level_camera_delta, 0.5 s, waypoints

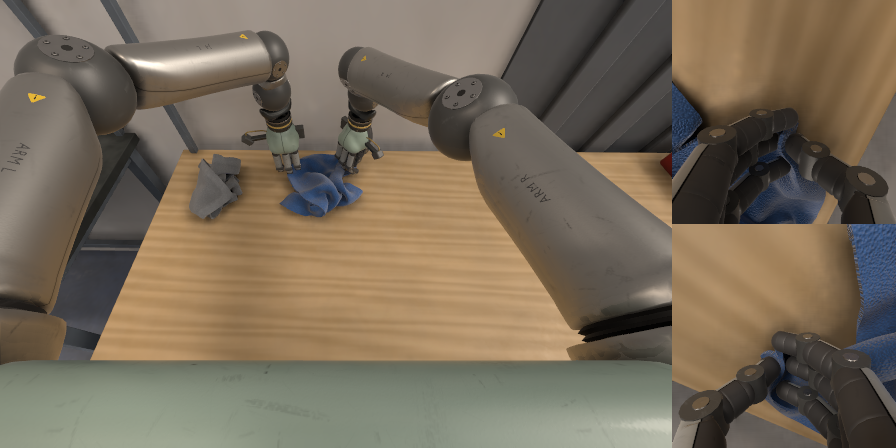R 45 584 579, -8 100 5, -76 -3 -65, 3, tips 0 -12 144, 23 0 145, 0 9 147, -23 -1 145. L -130 557 552, 0 100 9, -15 -9 98, 2, tips 0 10 143, 23 1 144, 0 -10 147, -23 0 145. Base. Head 0 57. Camera 1404, 0 84 54, 100 0 0

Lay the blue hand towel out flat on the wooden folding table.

R502490493502492496497t500510496i500500499m500491497r500498499 L500493499500500500498t500493497i500500500m500507497r500501499 B500500500
